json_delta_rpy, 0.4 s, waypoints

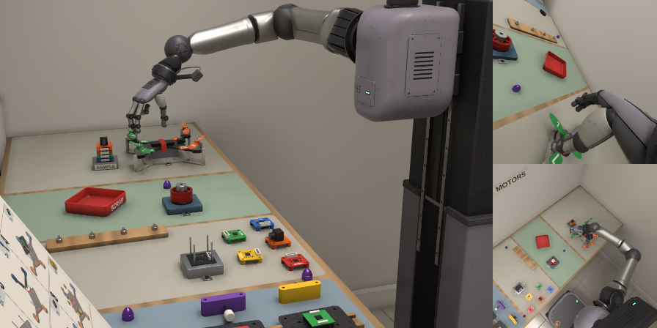R 495 -394 123, 0 0 -100, 94 35 0, 64, tips 12 1 104, 20 77 106, 6 77 106, -8 34 55. Base. Camera 725 1150 523, -28 -91 -31, -95 30 -1

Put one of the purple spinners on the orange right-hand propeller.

{"arm": {"position": {"x": -15.0, "y": 108.6, "z": -29.2}, "rotation": {"roll": 0.2, "pitch": 0.2, "yaw": 22.5}, "grip": 0.78, "thumb": {"thumb_x": 0.1, "thumb_y": -0.4, "thumb_z": -0.1}, "index": {"index_x": -0.1, "index_y": -0.6, "index_z": -0.1}, "middle": {"middle_x": 0.0, "middle_y": 0.2, "middle_z": 0.0}, "ring": {"ring_x": 0.0, "ring_y": 0.0, "ring_z": 0.1}}}
